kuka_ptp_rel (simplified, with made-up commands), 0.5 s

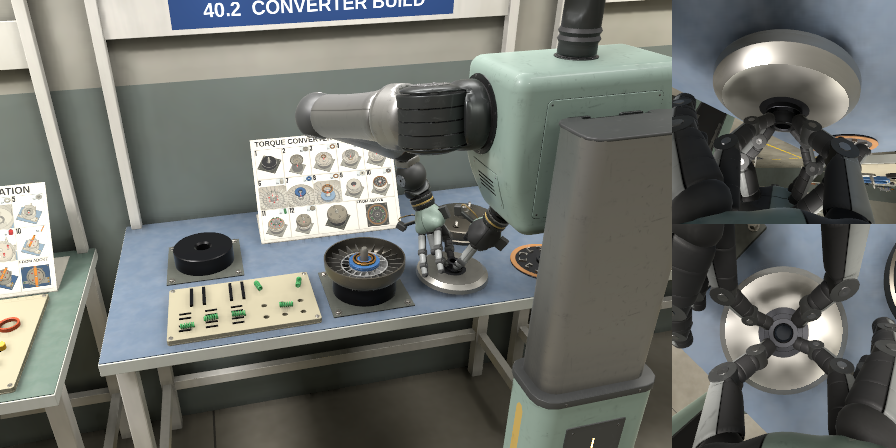R joints 79 21 -126 121 -31 -48 -150, 380 13 38, 34 34 -87, 74 -67 3, 18, tips 0 -18 145, 23 96 134, 0 18 147, -23 96 135. L joints 78 26 -112 93 -54 15 -65, 405 39 40, -35 -33 -87, 74 -67 -4, 19, tips 0 19 145, 23 -96 134, 0 -18 147, -23 -96 134. Torso joints 845. Base. Camera -803 591 827, 86 -19 -47, -22 -97 -2

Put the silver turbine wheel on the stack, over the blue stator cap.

R: PTP_REL {A1 7.51, A2 -0.19, A3 6.28, A4 7.81, A5 -15.06, A6 3.12, A7 15.28}
R: GRIP(3.0)
R: SET_thumb({thumb_x 0.0, thumb_y 4.0, thumb_z -1.7})
R: SET_index({index_x 0.0, index_y -1.9, index_z 1.9})
R: SET_middle({middle_x 0.0, middle_y -5.8, middle_z -3.0})
R: SET_ring({ring_x 0.0, ring_y -0.2, ring_z 1.6})
L: PTP_REL {A1 6.52, A2 2.97, A3 2.92, A4 7.71, A5 -3.63, A6 2.66, A7 5.63}
L: GRIP(3.7)
L: SET_thumb({thumb_x 0.0, thumb_y -5.4, thumb_z -2.5})
L: SET_index({index_x 0.0, index_y 1.9, index_z 1.9})
L: SET_middle({middle_x 0.0, middle_y 7.3, middle_z -3.2})
L: SET_ring({ring_x 0.0, ring_y 3.5, ring_z 2.7})
SET_torso({t1 2.1})
